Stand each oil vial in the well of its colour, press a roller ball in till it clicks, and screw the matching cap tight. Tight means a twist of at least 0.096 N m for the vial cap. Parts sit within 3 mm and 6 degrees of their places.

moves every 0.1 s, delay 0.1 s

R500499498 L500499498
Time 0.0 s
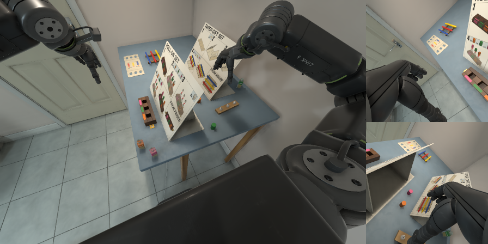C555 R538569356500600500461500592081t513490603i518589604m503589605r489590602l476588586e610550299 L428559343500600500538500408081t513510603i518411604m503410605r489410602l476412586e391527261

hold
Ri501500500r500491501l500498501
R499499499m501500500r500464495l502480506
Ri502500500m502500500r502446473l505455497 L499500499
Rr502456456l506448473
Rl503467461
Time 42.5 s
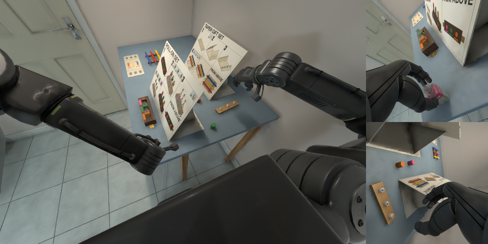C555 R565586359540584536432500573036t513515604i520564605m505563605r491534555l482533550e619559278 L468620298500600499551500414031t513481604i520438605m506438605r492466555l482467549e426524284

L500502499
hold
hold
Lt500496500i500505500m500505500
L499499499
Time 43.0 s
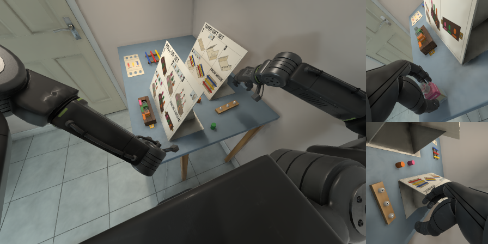C555 R565586359540584536432500573036t513515604i520564605m505563605r491534555l482533550e619559278 L468621299500600500551500414035t513484604i520437605m506437605r492466556l482467550e427525285

Li500505500m500505500
L499499499501499500500t500497500i500505500m500505500
Lt500497500i500505500m500505500
Li500505500m500505500
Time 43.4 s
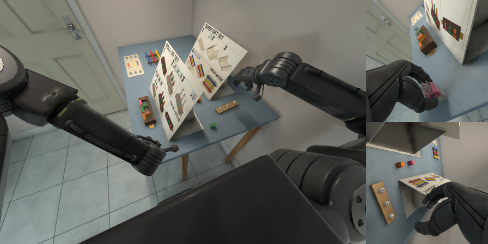C555 R565586359540584536432500573036t513515604i520564605m505563605r491534555l482533550e619559278 L468621299500600500551500414025t513480604i520443605m506443605r492466556l482467550e427525285

Lt500501500i500505500m499500500
Lt500496499i500502499m500501499r500500499
L500497499t500490498i499503498m500503498r500500498l500500498
L500495499t501485497i499504498m500506498r500500497
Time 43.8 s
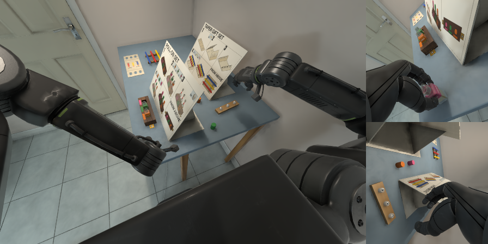C555 R565586359540584536432500573036t513515604i520564605m505563605r491534555l482533550e619559278 L468621299500600500552500415022t513480604i520447606m505445605r492466556l482467550e427525285

L500492499t501487497l501500498
L499490498i499507499m499507498r500500498l501500498
L499487499r500500498
L499484499i499507498r500500498l500500498
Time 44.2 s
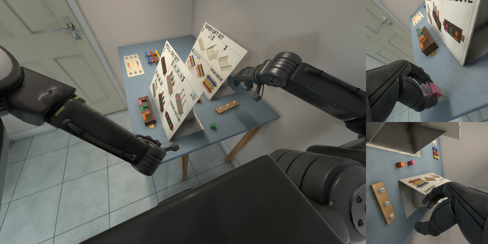C555 R565586359540584536432500573036t513515604i520564605m505563605r491534555l482533550e619559278 L468619299500600500552500415020t513478604i520445605m505445605r492466553l483467548e427524284

L500487499t501488497r500500498l500500498
hold
Lr500500498l500500498
hold
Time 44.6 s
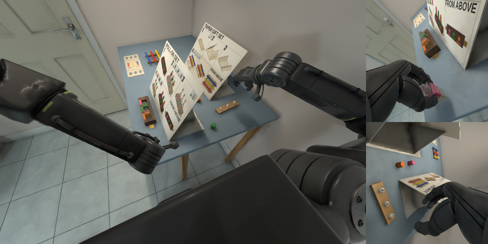C555 R565586359540584536432500573036t513515604i520564605m505563605r491534555l482533550e619559278 L468615299500600500552501415020t513478604i520446605m505446605r492466550l482467545e425521283

hold
L492494508500502500500r500499498l500499499e493492494
L485488519500503500500e484486488
L475486534500504500500
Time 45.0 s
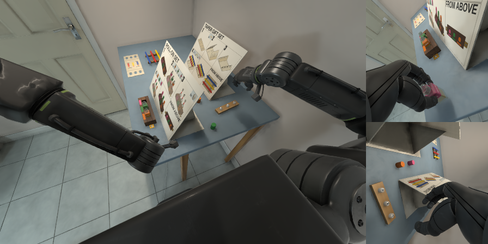C555 R565586359540584536432500573036t513515604i520564605m505563605r491534555l482533550e619559278 L467614300500600500551500414020t513478604i520446605m505446605r492466548l482466544e425520282

L468487545500504499500e462499481
L464489552500504500500r499499499l500499499e461505482
L462489555500504500500
L462489556501503500500e469512486
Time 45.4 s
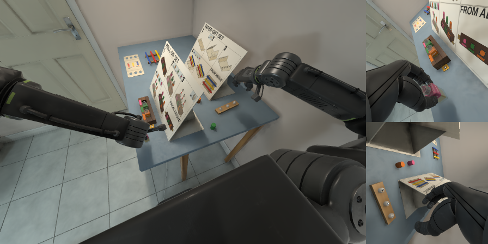C555 R565586359540584537432500573036t513515604i520564605m505563605r491534555l482533550e619559278 L457611315500600499547499412020t513478604i520446605m505446605r492465547l482465543e415518277

L462487556501502500500e474514489
L464486557e477521493
L465485558
L470486560
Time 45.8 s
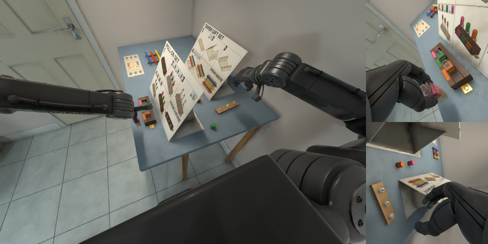C555 R565586359540584536432500573036t513515604i520564605m505563605r491534555l482533550e619559277 L446607333500600499545499411020t513478604i520446605m505446605r491465547l482465543e406522273

L475487562
L485491564501501500500
L496496565501503500500
L507504563501505500500e532535529
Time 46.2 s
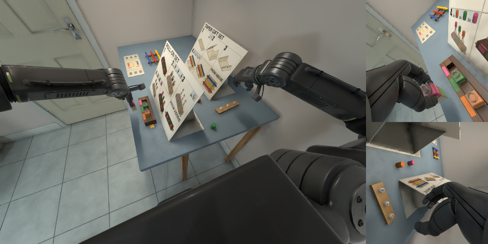C555 R565586359540584536432500573036t513515604i520564605m505563605r491534555l482533550e620559277 L438603354500600499545499411020t513478604i520446605m505446605r491465547l482465542e407527275

L515511558502506500500
L516519544502506500500
L514522529502505500500
L509517515
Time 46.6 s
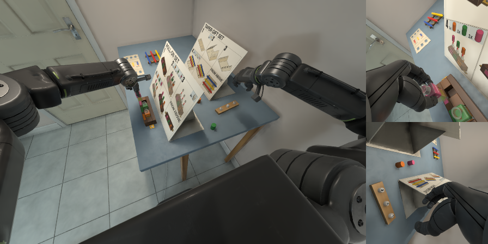C555 R565587359540584536432500573036t513515604i520564605m505563605r491534555l482533550e619559277 L442607372500600499539499408020t513478604i520446605m505446605r491465547l482465542e417539284

hold
hold
L501500499
hold
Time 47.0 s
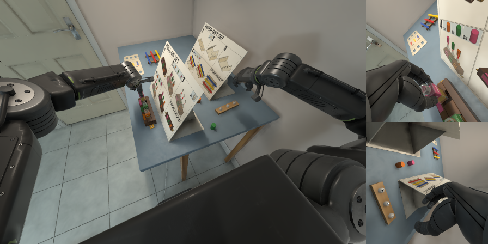C555 R565587359540584536432500573036t513515604i520564605m505563605r491534555l482533550e620559277 L443611375500600500537500407020t513478604i520446605m505446605r491465547l482465542e421544287

hold
L501503498
L501507498500501500500
L501510498
L500510498
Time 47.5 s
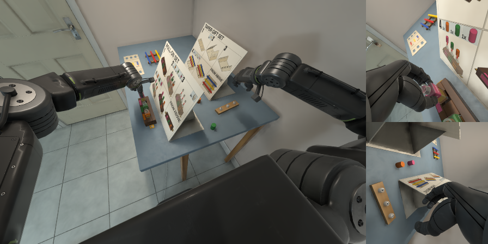C555 R565587359540584536432500573036t513515604i520564605m505563605r491534555l482533550e619559277 L444612375500600500537500407020t513478604i520446605m505446605r491465547l482465542e422544287

hold
L499503498
hold
hold
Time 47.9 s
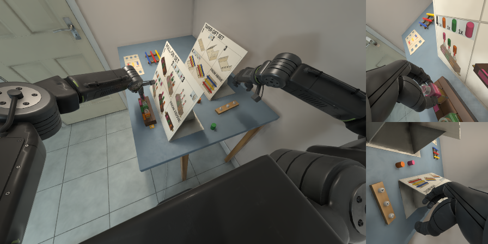C555 R565587359540584536432500573036t513515604i520564605m505563605r491534555l482533550e620559277 L444615375500600500536500407020t513478604i520446605m505446605r491465547l482465542e422546287

hold
L500504499
L500509499
L500513499
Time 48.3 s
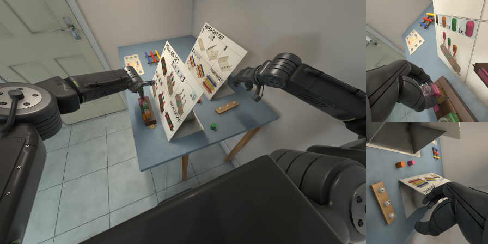C555 R565587359540584536432500573036t513515604i520564605m505563605r491534555l482533550e620559277 L444615375500600500536500407020t513478604i520446605m505446605r491465547l482465542e422546287

L499513498
L499510498
hold
hold
